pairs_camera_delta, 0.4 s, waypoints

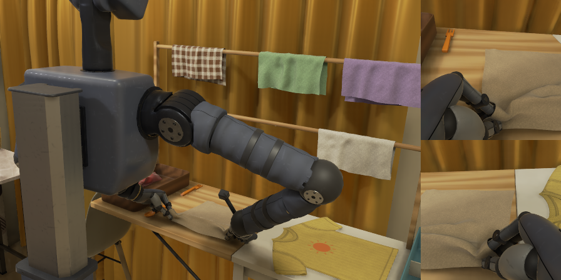R 58 305 1307, -50 58 65, 69 -18 70, 0, tips 14 45 125, 24 53 126, 5 54 126, -10 42 57, -22 41 52. L -138 262 1428, 60 80 -2, -37 25 -90, 0, tips 16 -41 124, 24 -50 126, 6 -50 124, -10 -42 58, -22 -41 53. Base. Camera 680, 4 -96 -28

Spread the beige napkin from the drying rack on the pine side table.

R: position x=+1 y=+0 z=+0 rotation rx=+0.0 ry=+0.1 rz=-0.1 grip=+26 thumb thumb_x=+1 thumb_y=-18 thumb_z=-1 index index_x=-1 index_y=+14 index_z=-1 middle middle_x=+2 middle_y=+13 middle_z=-1 ring ring_x=+0 ring_y=-2 ring_z=+8 little little_x=+1 little_y=-1 little_z=+6 | L: position x=-1 y=+0 z=+1 grip=+26 thumb thumb_x=-1 thumb_y=+14 thumb_z=+0 index index_x=-1 index_y=-17 index_z=+0 middle middle_x=+0 middle_y=-17 middle_z=+1 ring ring_x=+0 ring_y=+1 ring_z=+6 little little_x=+0 little_y=+1 little_z=+5 | base forward=+0 left=+0 turn_left=+0.0
